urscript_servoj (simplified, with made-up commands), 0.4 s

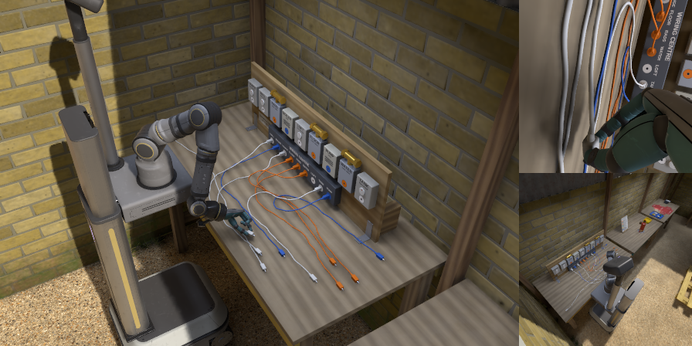R joints 41 50 -30 136 -47 -76 -47, 273 -315 34, 31 -70 -64, 91 41 0, 5, tips 13 25 105, 13 49 106, 6 37 62. Torso joints 585. Base. Camera -299 -1434 1318, 38 68 -63, 87 -49 -1
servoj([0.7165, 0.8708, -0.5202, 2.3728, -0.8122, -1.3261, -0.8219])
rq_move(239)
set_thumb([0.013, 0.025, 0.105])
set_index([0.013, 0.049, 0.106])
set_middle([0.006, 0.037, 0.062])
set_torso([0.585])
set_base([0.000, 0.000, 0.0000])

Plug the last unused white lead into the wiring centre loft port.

servoj([0.6934, 0.7825, -0.5589, 2.4126, -0.8577, -1.2914, -0.7917])
rq_move(254)
set_thumb([0.014, 0.036, 0.102])
set_index([0.015, 0.039, 0.102])
set_middle([0.006, 0.037, 0.059])
set_base([0.000, 0.000, -0.0001])
